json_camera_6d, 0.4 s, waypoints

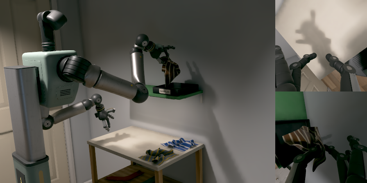R 180 -202 1767, 66 37 65, 32 -93 21, 0, tips 0 -8 145, 23 78 145, 0 10 148, -23 78 145. L -208 255 2027, 31 87 39, -7 43 -90, 25, tips 0 22 145, 23 -103 129, 0 -20 147, -23 -103 129. Base. Camera 701, -6 -98 -18
{"right": {"position": [0.180, -0.202, 1.767], "rotation": [-0.682, -0.070, 0.728, 0.315, -0.926, 0.206], "gripper": 0.000, "thumb": [0.000, -0.008, 0.145], "index": [0.023, 0.078, 0.145], "middle": [0.000, 0.010, 0.148], "ring": [-0.023, 0.078, 0.145]}, "left": {"position": [-0.208, 0.255, 2.027], "rotation": [0.949, -0.250, -0.194, -0.070, 0.433, -0.899], "gripper": 0.025, "thumb": [0.000, 0.022, 0.145], "index": [0.023, -0.103, 0.129], "middle": [0.000, -0.020, 0.147], "ring": [-0.023, -0.103, 0.129]}, "base": [0.000, 0.000, 0.000]}

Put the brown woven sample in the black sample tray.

{"right": {"position": [0.200, -0.155, 1.780], "rotation": [-0.687, -0.073, 0.723, 0.397, -0.871, 0.290], "gripper": 0.000, "thumb": [0.000, 0.013, 0.134], "index": [0.023, 0.078, 0.145], "middle": [0.000, -0.025, 0.127], "ring": [-0.023, 0.078, 0.145]}, "left": {"position": [-0.207, 0.255, 2.027], "rotation": [0.949, -0.250, -0.194, -0.070, 0.433, -0.899], "gripper": 0.024, "thumb": [0.000, 0.023, 0.146], "index": [0.023, -0.103, 0.129], "middle": [0.000, -0.020, 0.146], "ring": [-0.023, -0.103, 0.129]}, "base": [0.000, 0.000, 0.000]}
